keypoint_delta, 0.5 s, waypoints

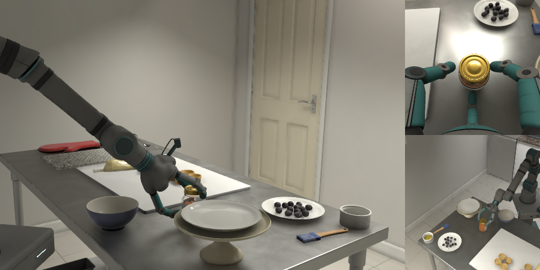R -36 427 1212, 64 66 39, 17 38 -91, 84, tips 0 -51 179, 45 26 179, -46 26 179. Camera 507, 0 19 98, 100 -1 0

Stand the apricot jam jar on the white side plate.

R501499500502512476494492524t500519499i486492500m500500500
